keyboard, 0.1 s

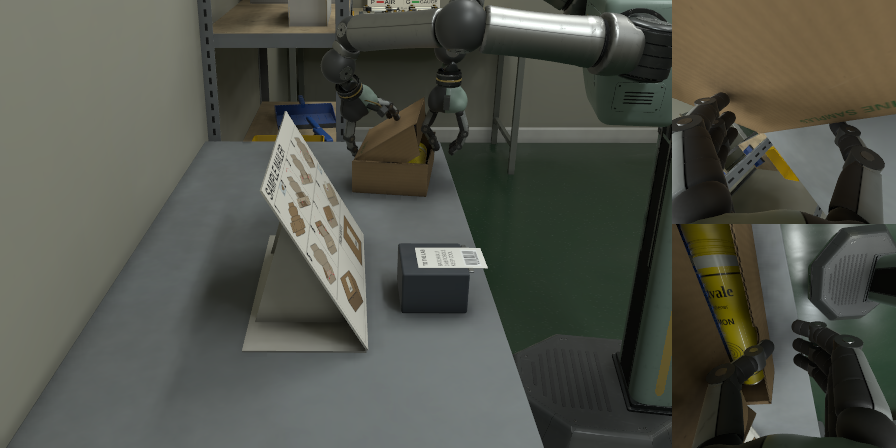R 260 533 1673, 0 100 0, 98 0 -19, 21, tips 0 -21 145, 23 18 147, 0 18 147, -23 18 146. L 83 509 1708, 35 80 50, -66 58 -48, 112, tips 0 65 146, 23 -68 146, 0 -65 147, -23 -65 147. Base. Camera 624, 0 40 91, 100 1 0

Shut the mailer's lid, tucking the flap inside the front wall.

R> d1 f6 x1 thumb 0 1 0 L> d2 f2 s1 k1 e1 j3 x16
